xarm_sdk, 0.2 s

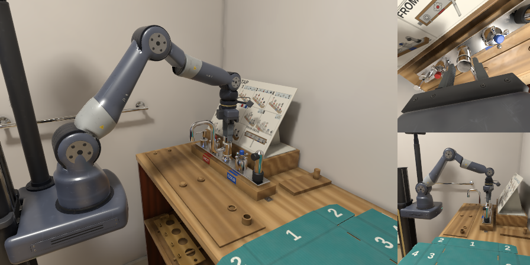R 615 43 155, 0 0 -100, -27 -96 0, 43. Base. Camera 51 -730 510, 46 82 -34, 87 -49 -1
arm.set_servo_cartesian([615.2, 42.8, 155.1, 179.9, 0.0, -15.7])
arm.set_gripper_position(335)
base.move(0.0, 0.0, 0.0)

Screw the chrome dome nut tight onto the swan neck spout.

arm.set_servo_cartesian([615.4, 42.6, 155.0, 179.9, 0.0, -15.7])
